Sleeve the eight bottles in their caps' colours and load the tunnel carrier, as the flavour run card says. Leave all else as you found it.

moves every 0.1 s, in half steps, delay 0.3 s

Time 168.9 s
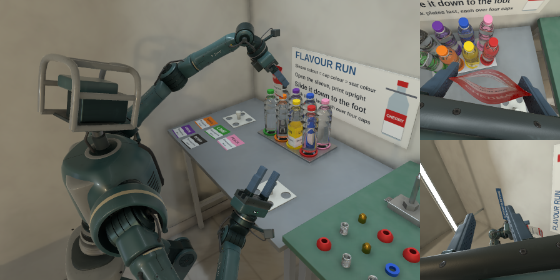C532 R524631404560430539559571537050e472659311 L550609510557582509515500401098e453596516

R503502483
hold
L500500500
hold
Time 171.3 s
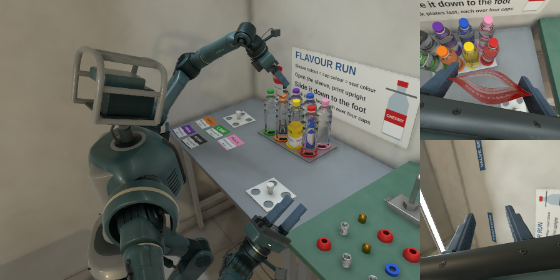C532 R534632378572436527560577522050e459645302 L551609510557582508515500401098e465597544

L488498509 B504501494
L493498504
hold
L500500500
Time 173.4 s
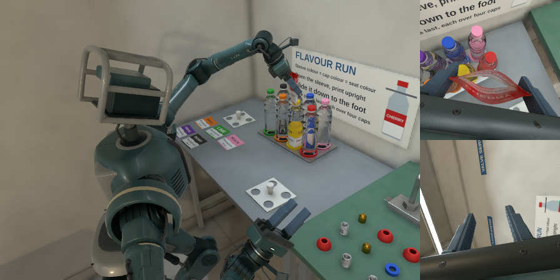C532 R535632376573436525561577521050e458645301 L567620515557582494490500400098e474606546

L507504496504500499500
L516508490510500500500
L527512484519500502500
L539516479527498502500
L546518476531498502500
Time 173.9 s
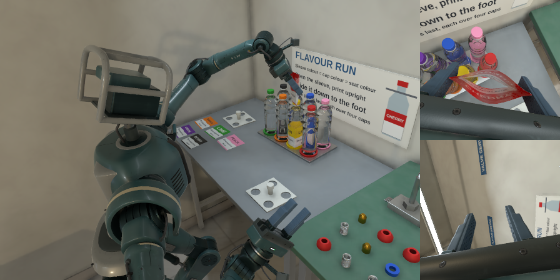C532 R535632376572436525561577521050e458645301 L568621514557582497490504401098e475605545

L547518473533498501500
L542518479529500502500
L534518485523500501500
L521516493515498501500
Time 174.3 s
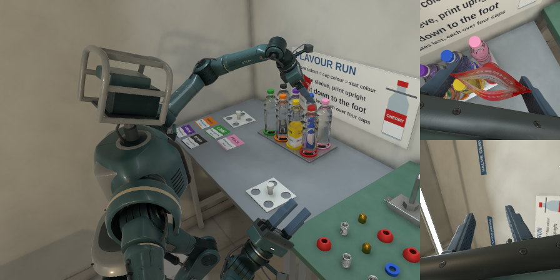C532 R535632376573436525561577521050e458645301 L578625509555582516491525404098e485602533

L510516500508500500500
L505516505502500500500
L502516508496500499494
L502516508488500501500
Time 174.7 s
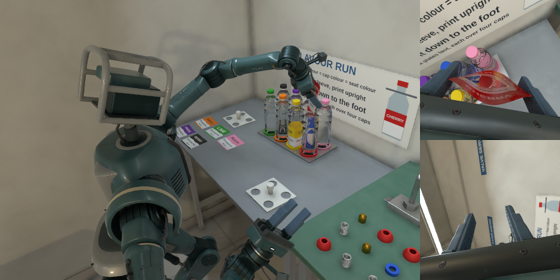C532 R535632376573436525561577521050e458645301 L583628507554580527491537408098e489602526

L500514510478500503500
L501512512472500504500
L501512514468500503500
L503512512468500503500
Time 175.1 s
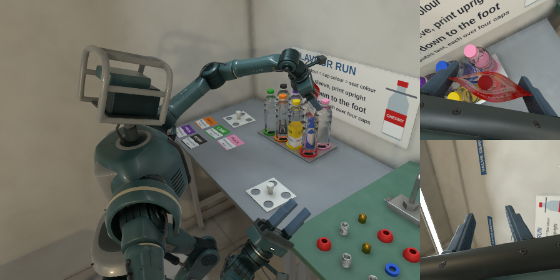C532 R535632376573436525561577521050e458645301 L583632509554582519491529405098e489605529

L503514512470500504500
L502518508478500503500
L499524504488500501494
L498528502
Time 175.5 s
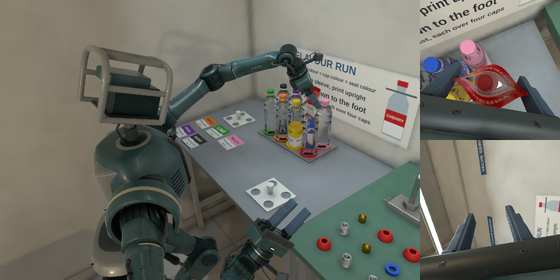C532 R535632376573436525561577521050e458645301 L584635512551586500491505401092e488609534

L500530500498502502494
L500534500499500506500
L500534500502500508490
L498536498503500514490
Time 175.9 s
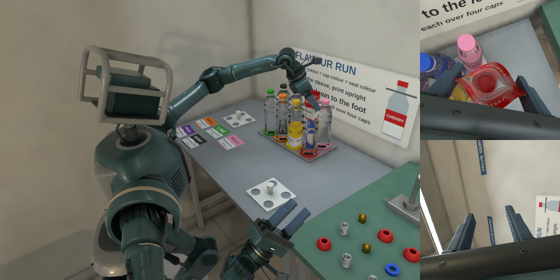C532 R535632376573436525561577521050e458645301 L584641512551586495490500401080e487613536

L498538500502500520500
L498538500503500522500
L496538499503500522497
L496536499502500520500
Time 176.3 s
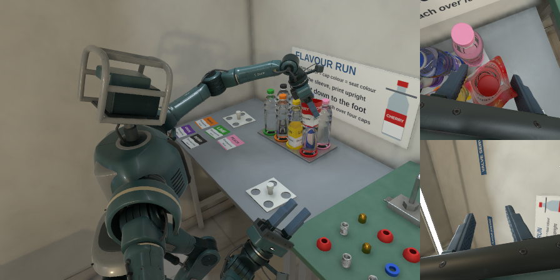C532 R535632376573436525561577521050e458645301 L583649512541591496490500400070e490615533

L498532500501500516500
L498524500503500512500
L498516500502500508520
L500506500
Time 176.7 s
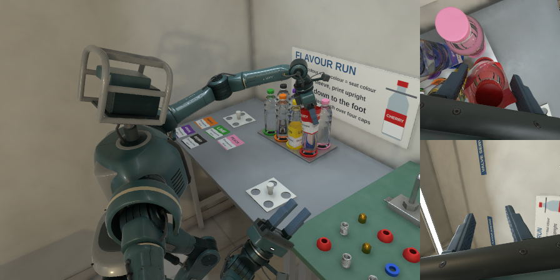C532 R535632376573436525561577521050e458645301 L583656512527596497490499400070e495617526

hold
hold
hold
hold
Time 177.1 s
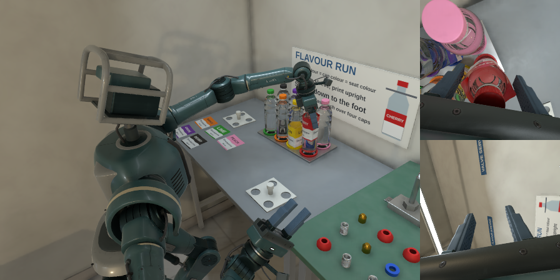C532 R535632376573436525561577521050e458645301 L583659512524597497490500400089e496618523

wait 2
L500490500
L500478500
L500460500
L500446500
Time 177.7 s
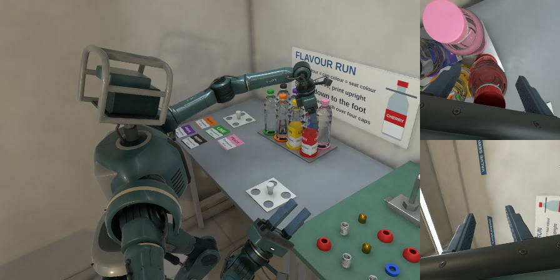C532 R535632376573436525561577521050e458645301 L583658512524597497490500400090e496618523

L496432501
L488424503500498500520
L473428508500494500500
L455442512500490500500
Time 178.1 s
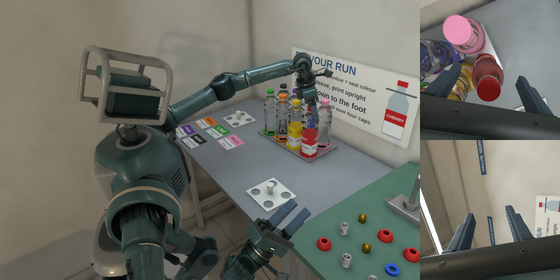C532 R535632376573436525561577521050e458645301 L582647513524597497490500400090e497612519

L436464518500488500500e449476578
L421488521500486500500
L413512523500484500500
L412532521500484500500
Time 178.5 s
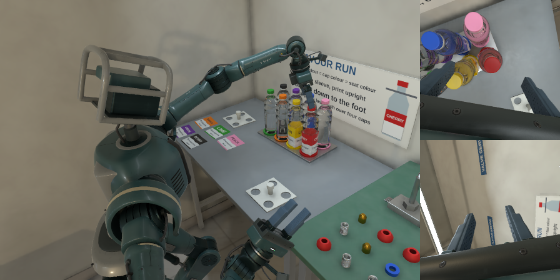C532 R535632376572436525561577521050e458645301 L575634514525597499495500400110e493607523

L417550522500482500500
L423562523500482500500
L436572528500484502500
L451574531498484502500
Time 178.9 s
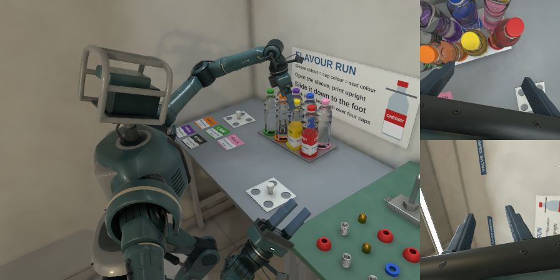C532 R535632376572436525561577521050e458644301 L554639519526597503509500400110e475609547

L470568533498486500500
L484558532500488500500
L498542527500492500500
L504526518500494500500
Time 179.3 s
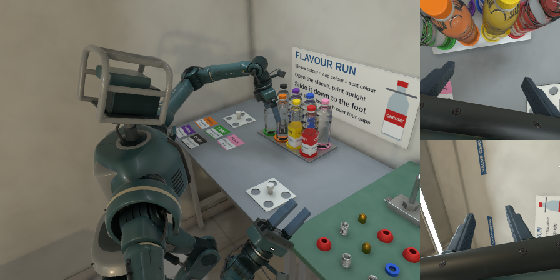C532 R535632376572436525561577521050e458644301 L543654526525597505521500402110e465616556

L502512510
hold
hold
hold
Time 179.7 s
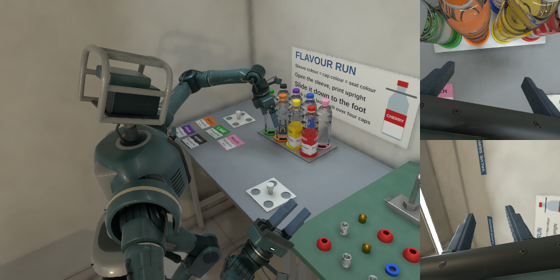C532 R535632376573436525561577521050e458644301 L543661530525597507526500403110e463619558

B496502505
B484506517
B470511531
B462513540
B464513538
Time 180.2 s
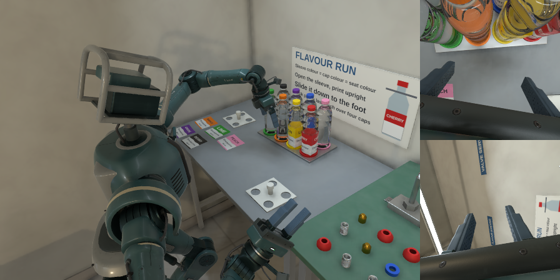C532 R535633377572436526560577521050e458644303 L541661531525597507527500404110e457619560

L502500500 B476509525
hold
hold
hold
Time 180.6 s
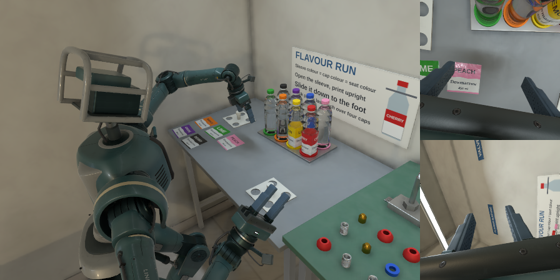C532 R524632394569436533558577528050e456645310 L513661547524597509537500407110e429619566

hold
hold
hold
L494508501500498500500
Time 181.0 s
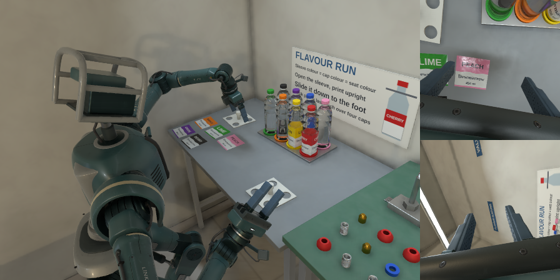C532 R524632394569436534558577528050e456645310 L512661548524597510538500407110e429619566

L488516503
L481530506500496500500
L473542510500492500500
L464554512500490500500
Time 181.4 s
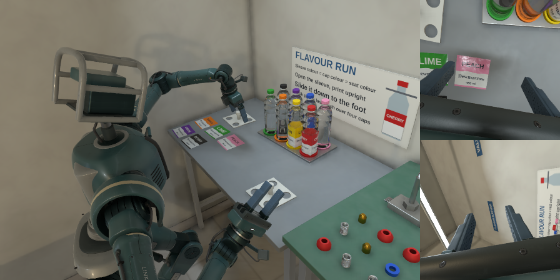C532 R524632394569436534558577528050e456644310 L511663548524597510538500408110e428620566

L460560513500490500500
L462556512500492500500
L469548509500492500500
L477534507500494500500
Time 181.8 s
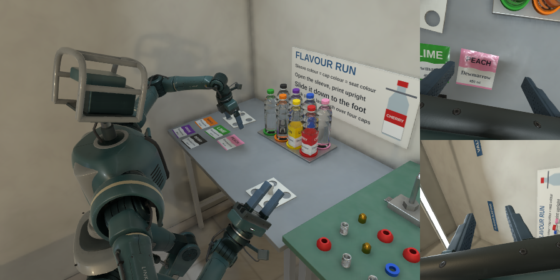C532 R524632394569436534558577528050e456644310 L504674550523597512545500410110e421625569

L484522503500496500500
L492510502
hold
hold
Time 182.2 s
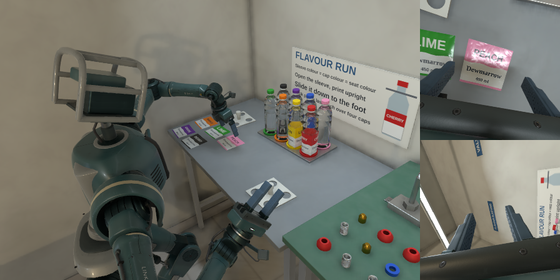C532 R524632394569436534558577528050e456644310 L498682552523597513549500413110e415628570

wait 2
R496512509498498502500 L502508502497502505500
R492528522495494505481 L502518502494502510500
R488550539490488510500 L503530503491504516500
R483568553487486515500 L503538503487506523500
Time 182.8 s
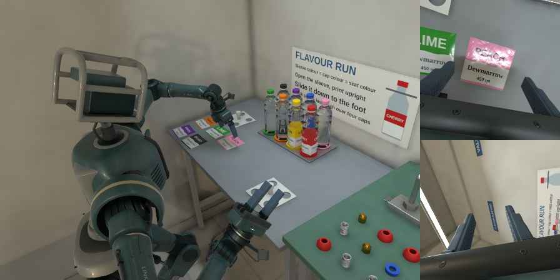C532 R523633395569436535557577528050e456645310 L498683552522597512548500412110e416628570

R479578564485484516500 L503542503487506525500
R478580568485482517500 L503540503488504521500
R475578573485480517500 L502534502492502512500e525502493
R474572577483480518500 L500526502497502505500
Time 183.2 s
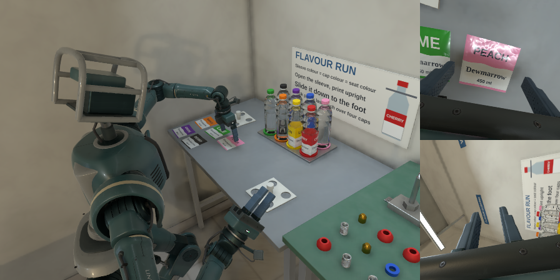C532 R520647406571447547547585526031e457653313 L499690553507600503545499411110e423629569

R471564582483482518500 L500520502
R468558587483482518500 L500518500500500502500
R466548587485482516500e518550535 L500514500
R462544590485480516500 L500510500
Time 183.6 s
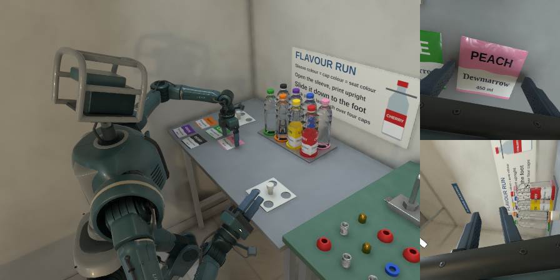C532 R515661420569461560533592522031e458662316 L499696553501600499544499410110e426630568

R460538590483480518500
R457536593483482518500 L500506500498500498482
R454534592483482518500e533542558
R456536589483482518500e542532561
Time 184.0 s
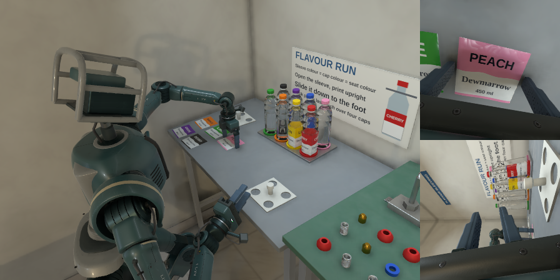C532 R506673443563479575517598513031e462677327 L499698553500600499544500410110e427630568

R465538575487484515500
R472542559490488510500
R482546539493492508500 L501506487498500500500
R494548520 L501506477
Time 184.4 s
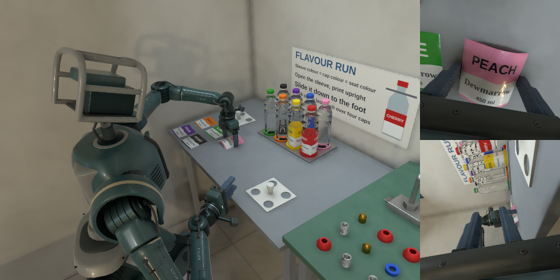C532 R496680462555495584503600504031e469685340 L499698554500600500544500410093e427630568

R499540506498498500500 L502506461498498500500
R502526502 L502506444498494500500
R502512500 L502506432498492500500
L502506426498488500500
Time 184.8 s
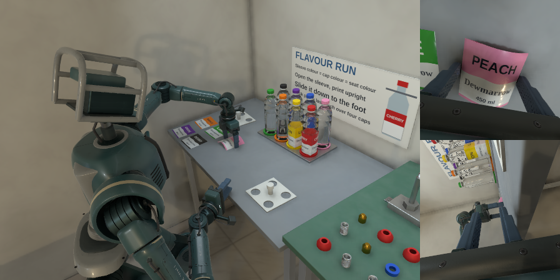C532 R494690467551499586500600500031e467690345 L499698550501600500545499411093e428631567

L504506423498484500500
L504506421498482500500
L504506421498480500500e537494482
L504508423498478500500
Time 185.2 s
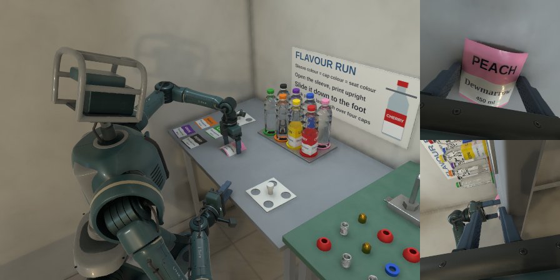C532 R494691467551499586501600500030e467690345 L500698535501600500553499415092e433630565

L504508423498476500500
L504508421498474500500
L503508420498476500500
L503508420498478500500
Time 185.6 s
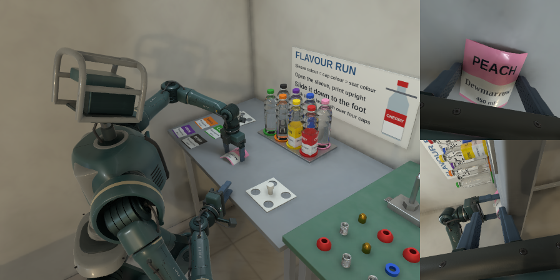C532 R494691467551499586501600500030e467690345 L502698520501600500566499425093e441629561

L501508418498478500500
L499508418498480500497
L499508418496484501500
L495508419498486500500
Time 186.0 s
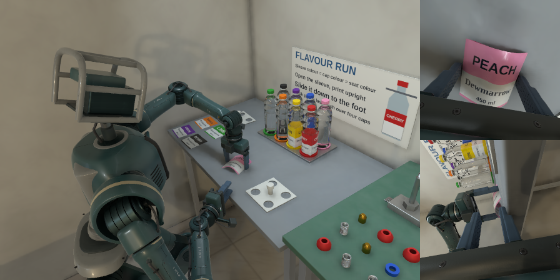C532 R494691467551499586501600500030e467690345 L503698504501600500579499438091e450629555

L487508421496490501500e540498459
L482508426496494501503
L477508431498496500500
L470508437
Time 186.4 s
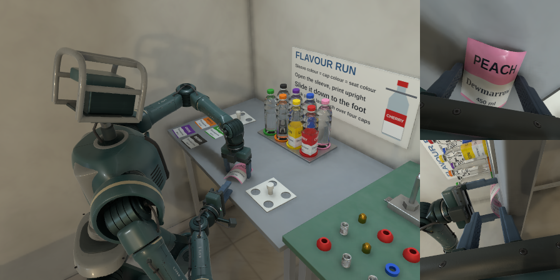C532 R494691467551499586501600500030e467690345 L502698488501600500585499447088e459629547

L470506445496498501500
L469506449
L474506456
L478506464
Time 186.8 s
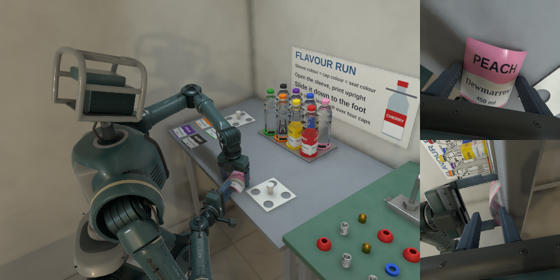C532 R494691467551499586501600500030e467690345 L498698476501600501586499448089e464629541

L484506473
L488506482
hold
hold
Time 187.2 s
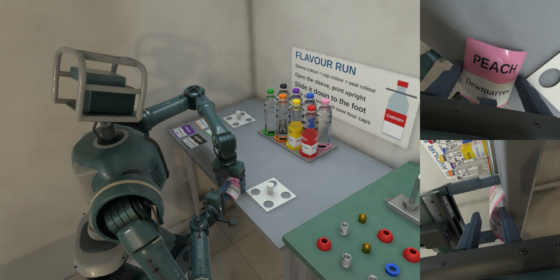C532 R494691467551499586501600500030e467690345 L494698469501600500586499448089e467629537

hold
hold
R500504500498500502477
L497506497498500500521
hold
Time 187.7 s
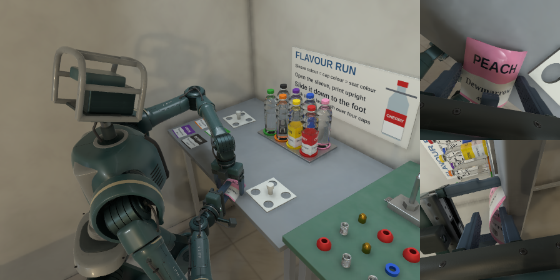C532 R494691467551499586501600500030e467690345 L493698468501600500586499448089e467629537

hold
hold
L497506503
hold
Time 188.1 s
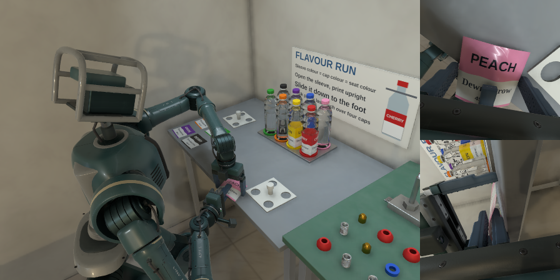C532 R494692467551501586500600500004e467690345 L493698467501600500585499448108e468629536

R500496500 L499500504
R502478502507504496500 L504482507504502501500
R507460503512506491500e498510511 L508460510508504500500
R509448504516506490500e499512515 L512448510508506498500
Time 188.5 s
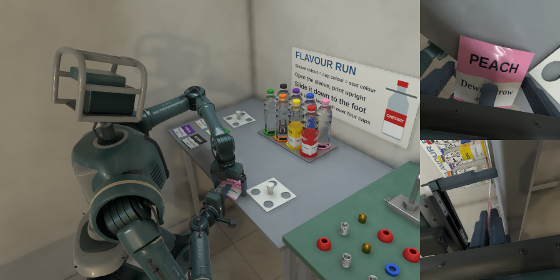C532 R494691467551500586500600500004e467690345 L493698467502600499586498448110e467629537

R511442506518508488500e498514519 L514448509507508496500
R514438507519508486500e497514523 L516444509507508496500
R514434509521508485500e500514527 L516440509509508494500
R516434509521508485500 L516436509509508494500
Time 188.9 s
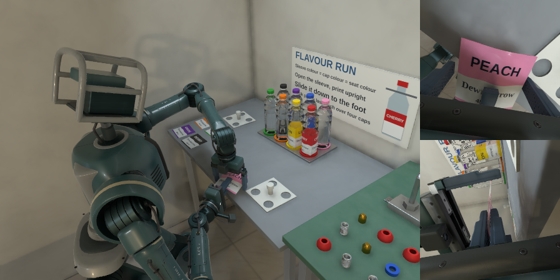C532 R496681468555487582507599511004e466692348 L495688470503600504583500445110e467623536

R518430508523510483500 L519430510509510494500
R520426508522510481500 L521426510509510494500
R521426510522510481500 L522426509509510492500
R523428511524510480500 L522426509510510492500
